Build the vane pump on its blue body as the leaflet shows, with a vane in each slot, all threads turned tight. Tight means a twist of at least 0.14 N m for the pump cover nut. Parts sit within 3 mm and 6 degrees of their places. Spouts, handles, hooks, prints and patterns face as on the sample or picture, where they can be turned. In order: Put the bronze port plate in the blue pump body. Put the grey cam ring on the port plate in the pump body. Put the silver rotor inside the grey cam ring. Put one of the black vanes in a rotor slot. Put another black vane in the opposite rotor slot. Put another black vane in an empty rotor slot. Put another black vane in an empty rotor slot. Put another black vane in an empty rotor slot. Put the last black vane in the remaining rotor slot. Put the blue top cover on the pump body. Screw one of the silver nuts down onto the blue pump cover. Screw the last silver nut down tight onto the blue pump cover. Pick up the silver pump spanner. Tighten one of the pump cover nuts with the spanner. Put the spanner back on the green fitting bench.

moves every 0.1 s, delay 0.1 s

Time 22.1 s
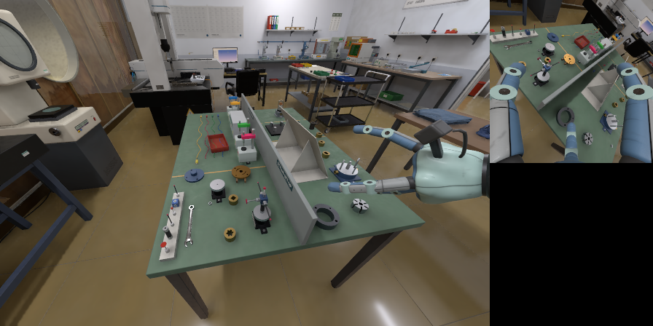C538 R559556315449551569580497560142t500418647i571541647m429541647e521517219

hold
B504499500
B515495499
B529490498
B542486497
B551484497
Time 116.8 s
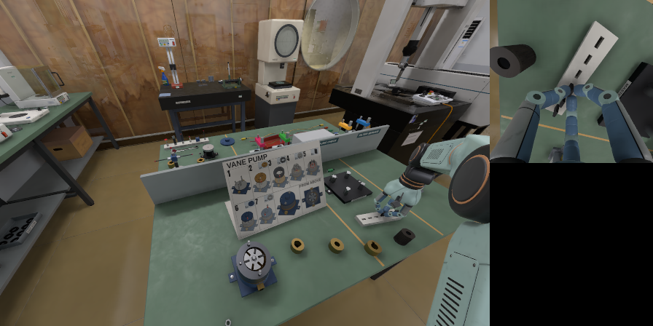C538 R636635343500600499483501599005t500490647i509506645m491506646e584538282

Rt500508496i498496498m507494496
Ri500496500m506493496
hold
Ri500495499
hold
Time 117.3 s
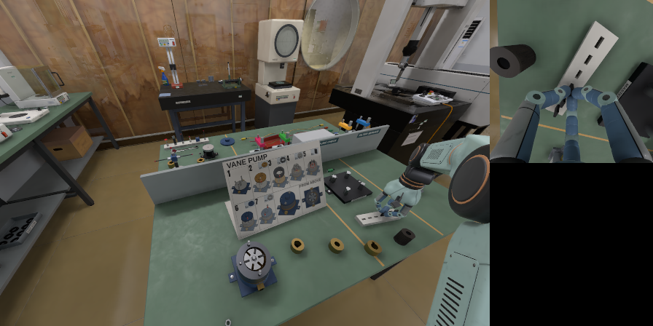C538 R636635343500600499483501599003t500490647i506506644m491506646e584538282

R500497500
R500491500
R496484499503499498500t500509495i500495499m506492495
R490477497507497496500
R479470495511494493500
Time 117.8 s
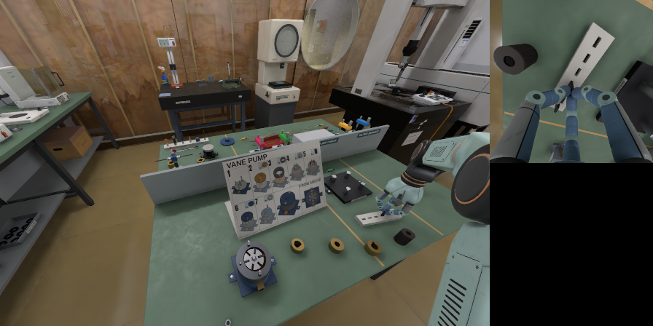C538 R634630343502600503482498598003t500490647i506505644m491506646e580533277

R466468491516491490500
R454473488518489489500t500510495i501495500
R446482486516487490500
R441490486512486492500t500511494m506491495
R440495485508486494500i501496499m505492496
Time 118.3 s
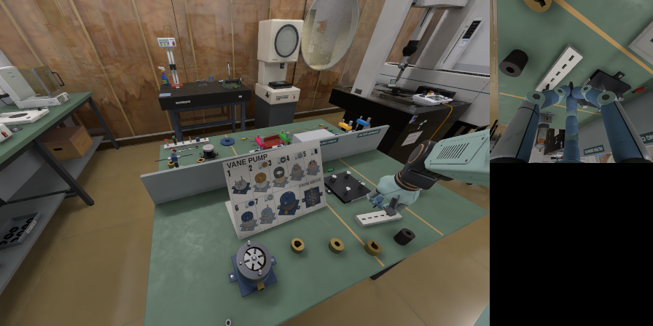C538 R612616339516593533460476588003t500490647i507505645m492505645e557515251

R440497483504486496500t499512493i499495498m506491495
R441498481502486497500t499513493i498494498m507490494
R443497480500486499500i497493497m508489493
R443495477499485500500
R443495475498485501500
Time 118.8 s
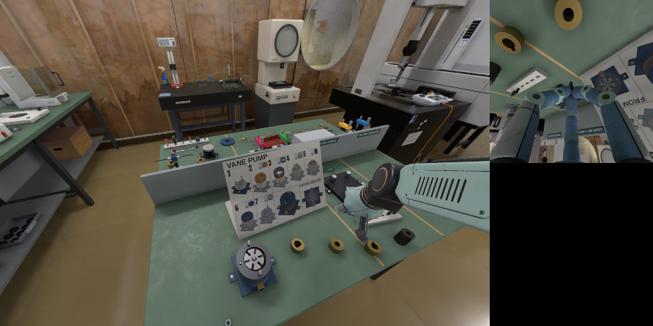C538 R579614329513589543437474573003t500490646i507505645m492505645e549512228

R444494474497485502500
R444494474496485502500
R445494474495486501500
R445494474494486500500i498494498
R444494474492485500500
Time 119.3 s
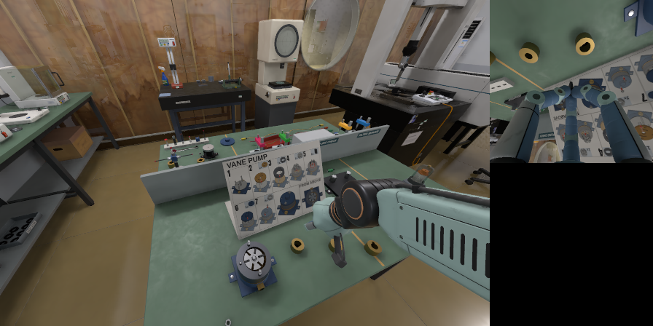C538 R548610315501592540419477554002t500490646i507505644m492505645e557513212

R444495474489485499500
R444497475487485498500
R446500477485486496500
R453504480484488495500
R460507484484489495500
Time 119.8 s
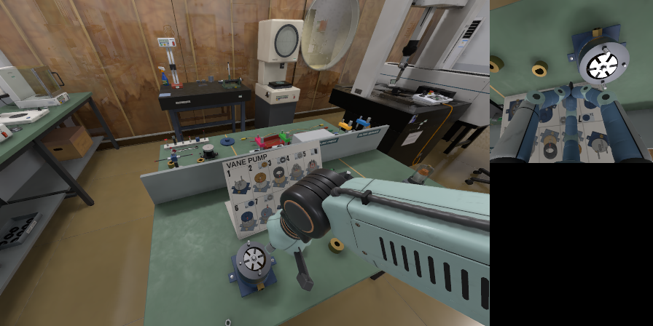C538 R518609301498598519406491534003t500490646i507505645m492505645e565512225

R468508487486491496500t499513493i499493498m507489494
R476508490489493497500
R483506493492495498500t499511494i501495499m506491495
R490504497495498499500t500506497i493498496m507498496
Rt500507497i491498496m508497496
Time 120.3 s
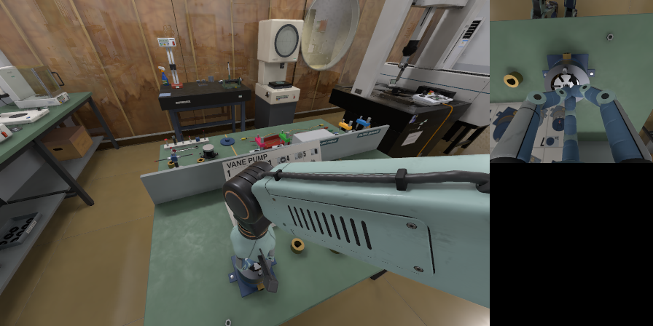C538 R504613294503600499402503521000t500493645i509502645m493502644e557513238

R500500500t500502501i498501502m501501502
hold
Rt500503501i498499502m502499502
Ri496498500m504498500
Rt500504498i495497498m504498498
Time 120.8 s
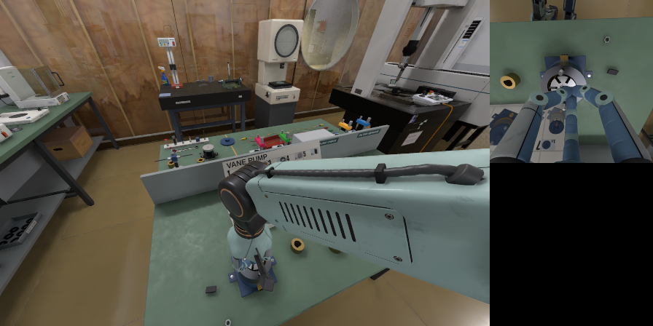C538 R504613294503600498402504521000t500493648i508504648m493504647e557513238

Rt500506497i493496496m506496496
Rm506497497
R498500499
R494500498499500497500t500501498i498499498m501499498
R487501497498500493500t500492499i506503499m494503499
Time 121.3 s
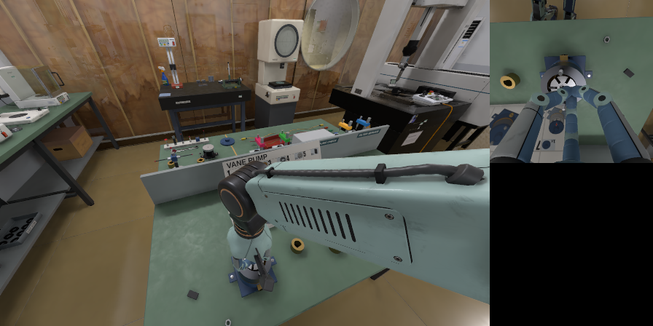C538 R503613294504600498402504521000t500493648i507504647m493504647e556513239

R474503495497502488500t500488499i510505499m490505499
R462505492495503483500t500489500i509505500m491505500
R451510490494503477500m494504501
R444518488493503472500
R443527487492504471500i501501500
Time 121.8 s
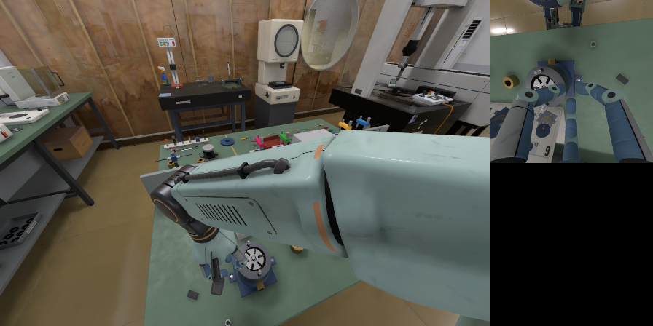C538 R484616290535593489410537523021t500481647i516509647m484509646e525522259

R449534488493503473500
R461537491494502477500
R474534494495502483500
R485525497497501489500
R492515498498500494500
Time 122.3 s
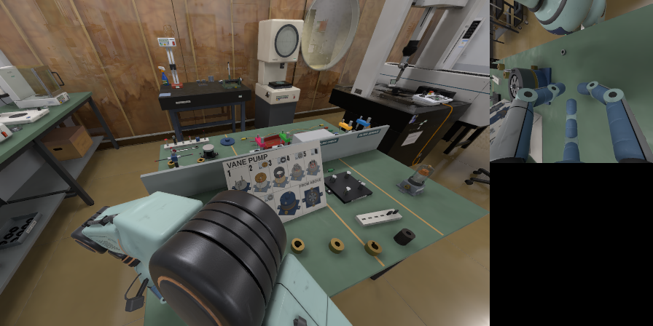C538 R464633284570568477435573521023t500481647i517510647m483510647e491550268

R497507499
hold
hold
R500500500
R500501500
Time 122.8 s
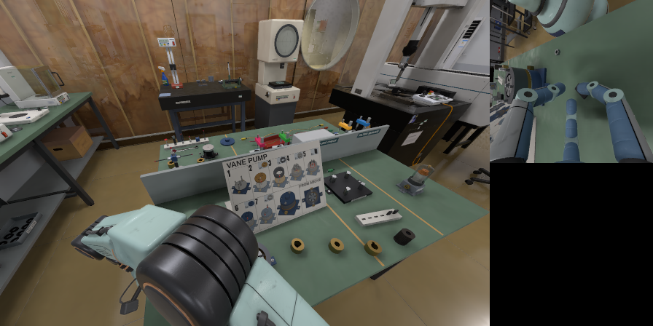C538 R463636284572565477438576520023t500481647i517510647m483510647e489553269

R500504500
R500506500
R500508500
R500510500
R500508500
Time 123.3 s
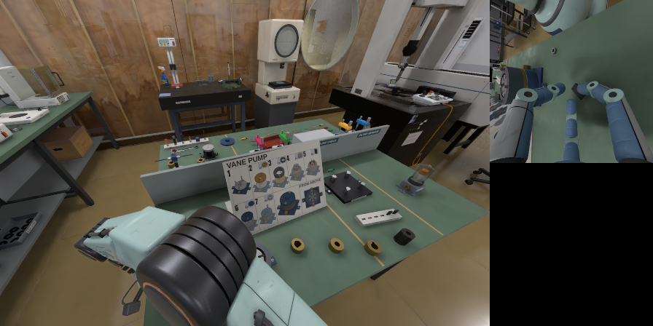C538 R463639284572565477438576520023t500481647i517510647m483510647e488554269

R500505500
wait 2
Rt500502500i499500500m501500500
Rt500506500i496498500m504498500
R500501499
Rt500506500i496498500m504498500
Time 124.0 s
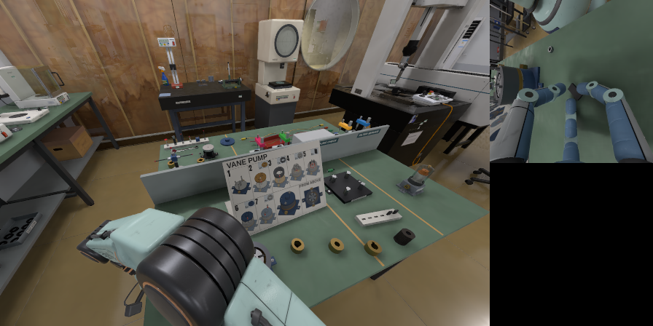C538 R463641284572565477438576520017t500484647i515508646m485508647e487555269

R500500500t500506500i496498500m505498500
Rt500506500i500501500m501501500
Rt500506500
Ri498500499m502500499
Rt500503498i493497497m507496497
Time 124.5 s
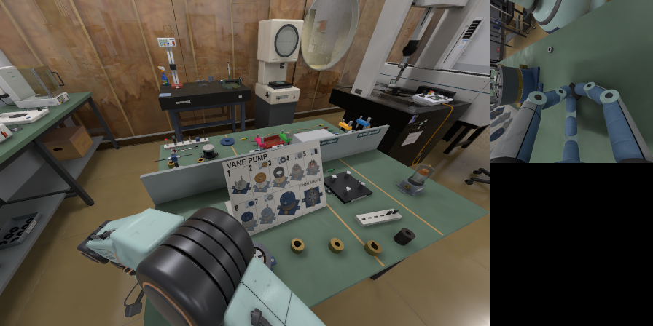C538 R463641284572565477438576520009t500493647i514507647m487507647e487555269

Rt500505496i488494495m512494495
Rt500509494i484492492m516492492
Rm515493492
Rt500501500i494499498m507499497
Rt500499501i495500499m505500498
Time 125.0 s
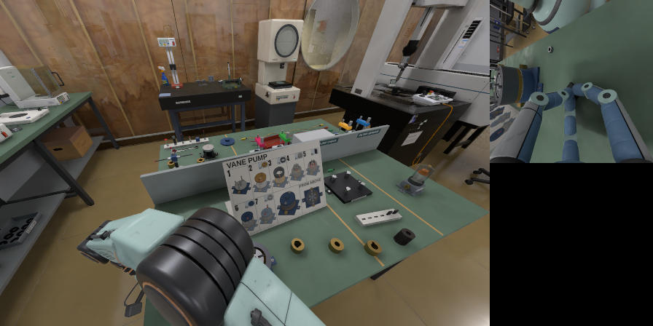C538 R463641284572565477438576520002t500497644i511504646m489503646e487555269

Ri495500498
hold
R500499500
R500496500
R500494500
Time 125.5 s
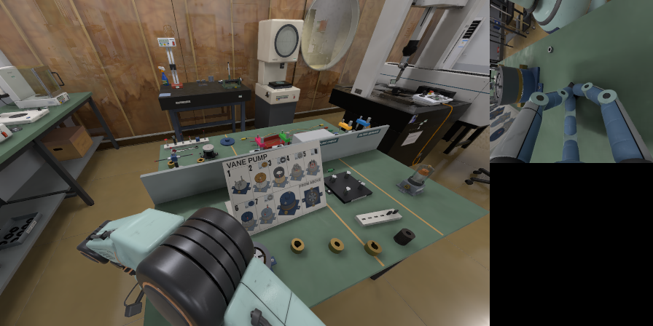C538 R463640284572565477438576520003t500495646i511505646m489504647e487555269

R500493500
R500494500
hold
hold
hold
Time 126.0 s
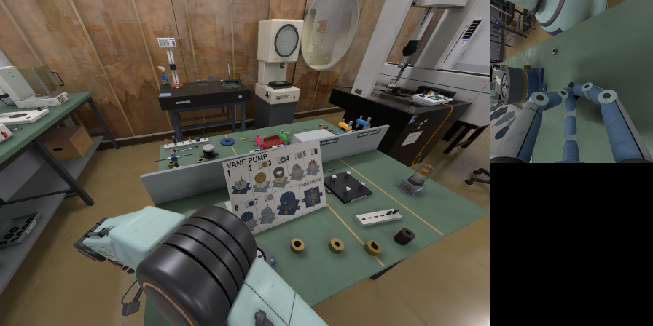C538 R463638284572565477438576520003t500495646i511505646m489504647e488553269

R500497502504501502500
R500492504509502504500
R499488508516504507500
R498486512521506510500
R497488515523507512500
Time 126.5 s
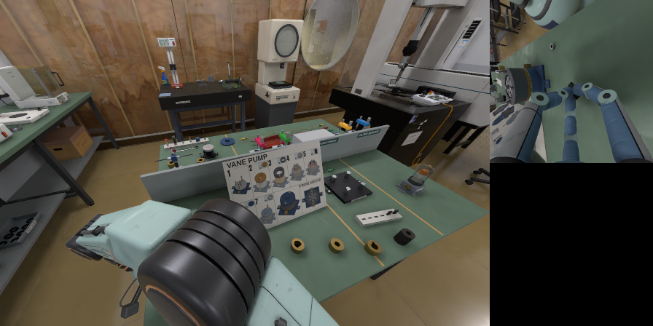C538 R462633288564576489432562539003t500495646i511505646m489504647e494545266

R497491517523508514500
R497494518523509515500
R497496519522509515500
R497498519521509515500
R497499520521510516500
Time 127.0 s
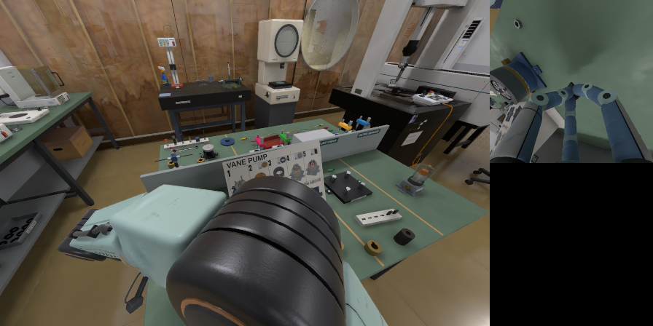C538 R460631299542590516431520569003t500495646i511505646m489504647e506533262

R497500520521510518500
R497500520520510518500
R497501519518509519500
R497503519518509520500
R497504518518510520500
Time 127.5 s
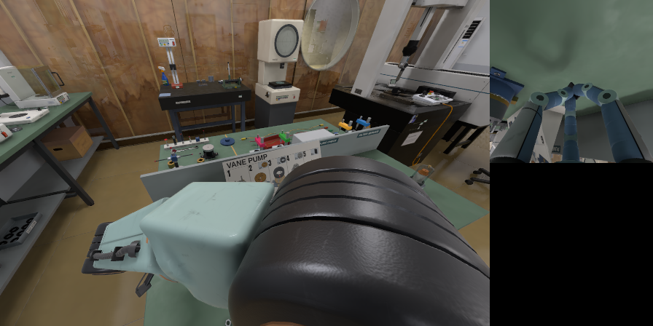C538 R457631311516588544447470579003t500495646i511505646m489504647e516526259

R497506518517509521500
R498510516516508522500
R499513513514508521500
R499512509510506517500
R499509505507504512500
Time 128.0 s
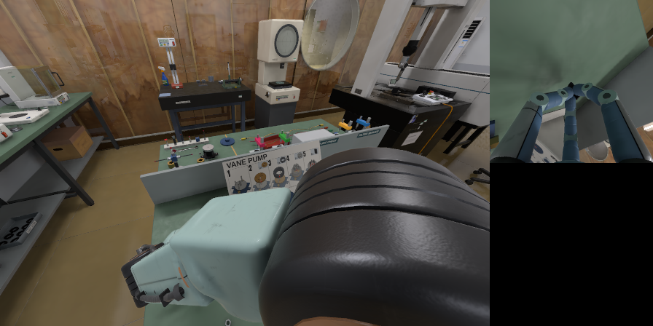C538 R456636319493575566477435572003t500495646i511505646m489504647e517526259

R499505502
hold
hold
hold
R501502500503500501500
R501504500505500501500
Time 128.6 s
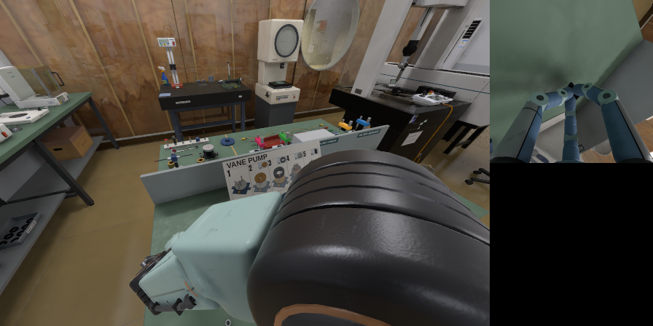C538 R455638320491572569481431570003t500495646i511505646m489504647e516526260

R500504499503500501500
R499504499
R500502500
hold
hold
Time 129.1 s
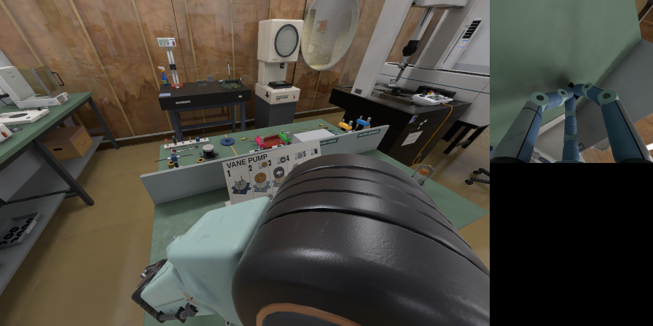C538 R455639319490569571482428567003t500495646i511505646m489504647e515527260

hold
Rt500499499i496500498
Rt500494500i499501499m501502499
Rt500489501i503503500m497504500
Rt500489501i504504500m495505500
hold
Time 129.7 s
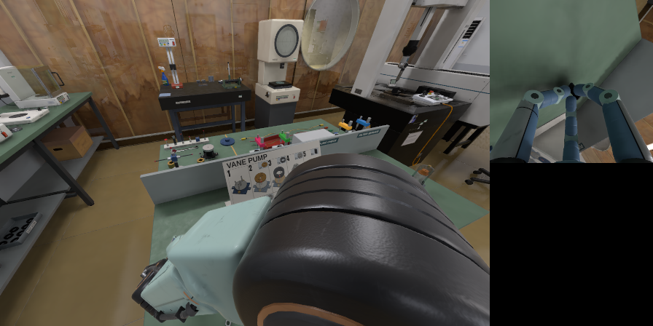C538 R455639320490569571482428567013t500485646i513507646m487507646e515527260

hold
hold
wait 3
R501498497
R501494495499500500500
R501490495492500498500
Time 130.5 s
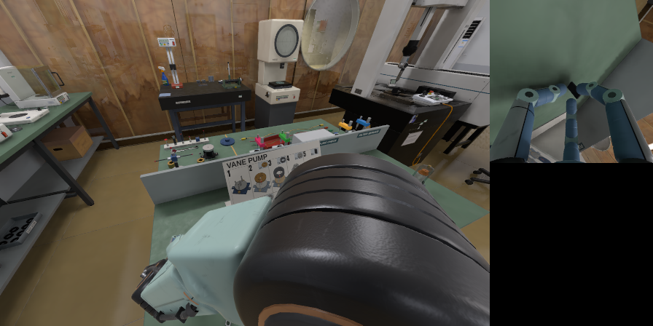C538 R456638319490569571482428567020t500483646i515509646m484509646e516526259

R502487497483501497500
R501486501478501497500
R499486504475501497500
R497488508473501496500
R496490511473500496500
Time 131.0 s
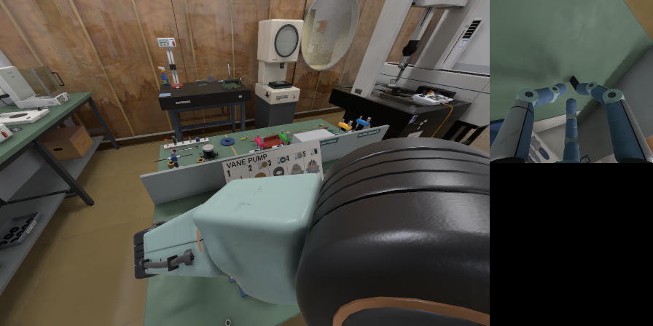C538 R456632318495590543481457588020t500483646i515509646m484509646e522524261

R496493515474500497500
R496496516476500497500
R497498513482500498500
R498499508489500499500
R499499503495500499500
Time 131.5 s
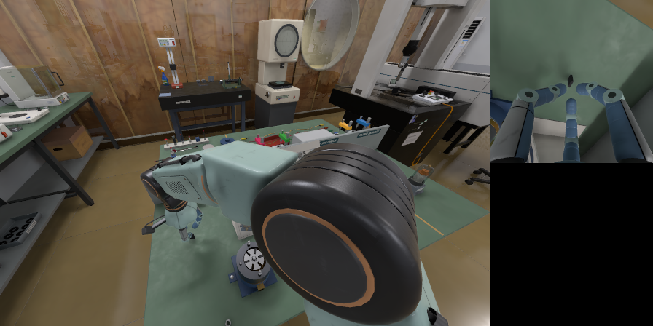C538 R455629324500600503480497598020t500483646i515509646m484509646e517533272

hold
R500500500
R500500500500500500500
R500501500
R500504499500498500500
R500508499500497500500
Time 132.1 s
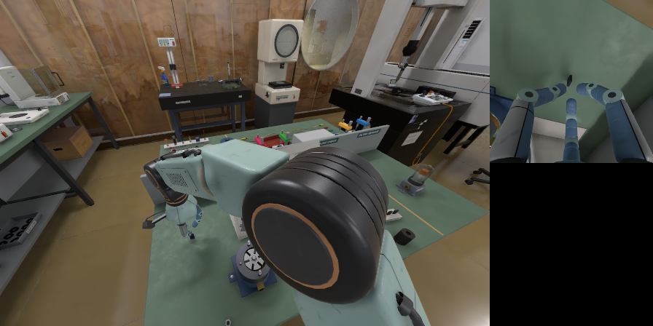C538 R454630325501600500480500598020t500483646i515509646m484509646e516534273

R500512499
R500514500500499500500
R500513500
R500509500
R501505500
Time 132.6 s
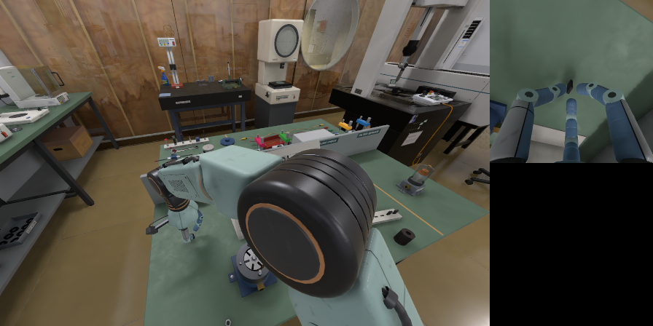C538 R454636325501600500477501597020t500483646i515509646m484509646e515535274

hold
hold
hold
Rt500504500i497498500m504498500
hold
Rt500504500i496498500m504498500
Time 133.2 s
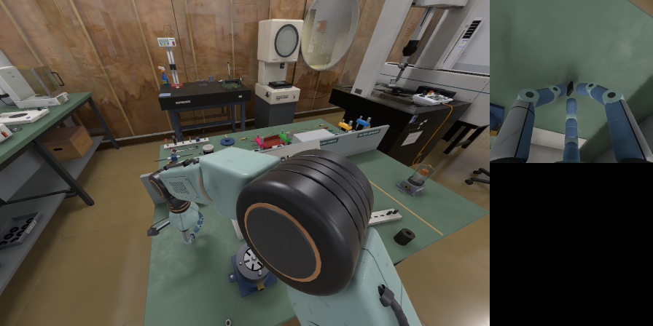C538 R454637325501600500477500597015t500485646i514508646m486508647e515535274

Rt500504500i496498500m504497500
Rt500504500i496498500m504497500
Rt500504500i496498500m504497500
Rt500501500i499499500m502499499
Rt500504498i494496497m507496496
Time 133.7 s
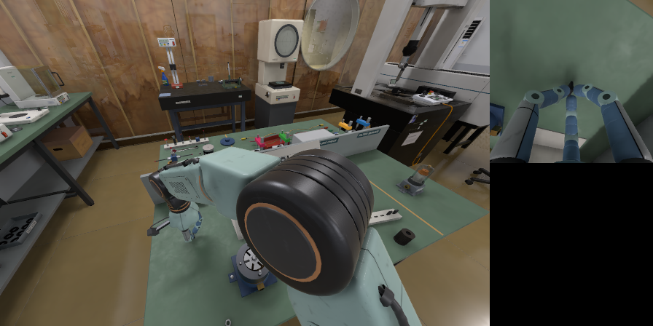C538 R454637325501600500477500597007t500489647i510506647m490506647e515535274

Rt500508495i490493493m511493492
Rt500511494i487492492m513492492
Rt500509495i494495495m509493494
Rt500507496i497497498m506494496
Ri498496498
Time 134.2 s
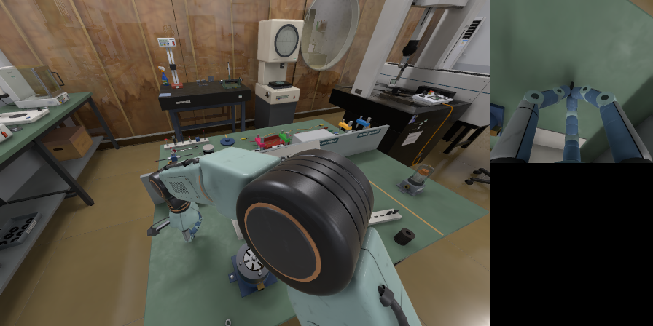C538 R454637325501600500477500597003t500489646i506505644m492506645e515535274

Rm505493496
hold
R500497500
R500492500
R502485498501498501500
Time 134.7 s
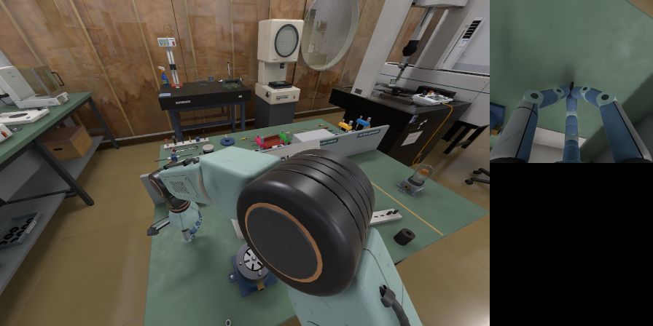C538 R454635325501600500477500597003t500489646i506504645m492505645e515535274

R506478496502496503500
R513471491505492505500t500509496i499496499
R522468486509487507500
R531469480512481507500m504492496
R538474476513477506500
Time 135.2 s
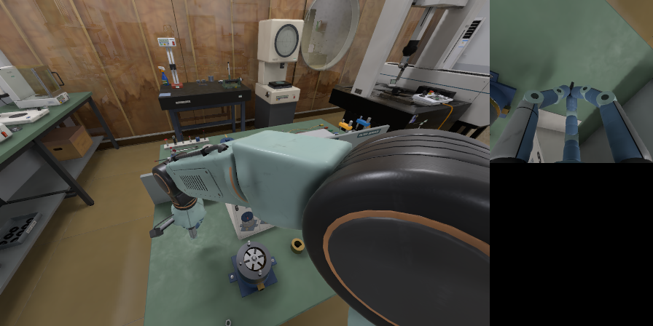C538 R463620319489599512458485590003t500489646i507504645m492505645e532521261

R542479474511474502500t500510495m505492496
R544484473507473497500t500511494i497495497m506491495
R543488473503473493500t500512493i496494496m508490494
R542491474500473490500i496493496
R538495477496475489500t500511494
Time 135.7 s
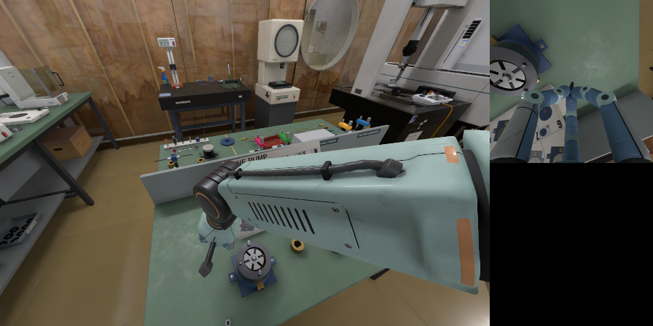C538 R486611304486598517419479555003t500489646i506504644m492505645e555513241

R534499481493478489500
R528503485492481489500
R523506487492483490500
R518506490493487492500i497494497m507490494
R512504493495492494500t500510495i499495499m505491496
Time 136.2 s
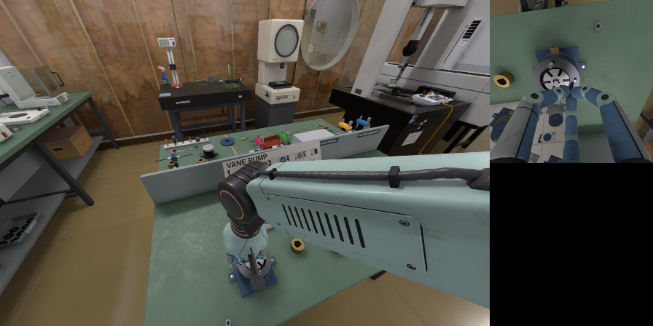C538 R502613295500600502403499525003t500489646i506504644m492505645e558513237

R507502497497496497500t500508496i501496500m504493497
R502501499499498499500t500509495
Rt500511494
hold
hold
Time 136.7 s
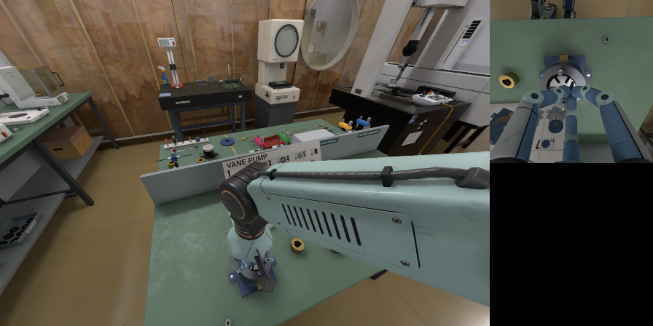C538 R503613294502600499402502521003t500489646i507504645m492505646e557513238

R501502501498502499500
R502504502497505497500
R502506503495508495500t500502500i494498497m506498497
R502507502494509495500t500500502i497500501m502500501
R502508502495508496500t500500502
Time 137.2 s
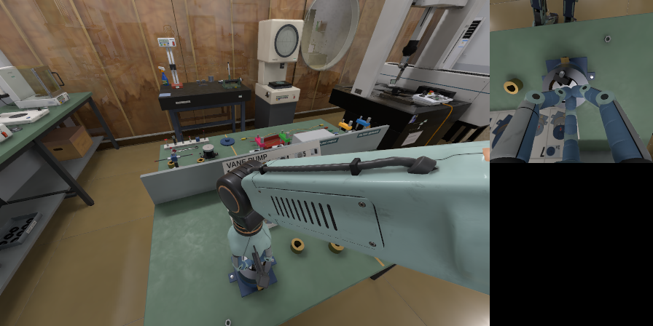C538 R504615295508599492405510530000t500492645i507504646m493503646e553513242

R502507502497505497500t500502501i497499501m503499501
R501505501499502498500t500504500i496498500m504498500
R500503500t500504498i494497497m506497497
R500502500t500505498i493496496m507496496
Ri493496496
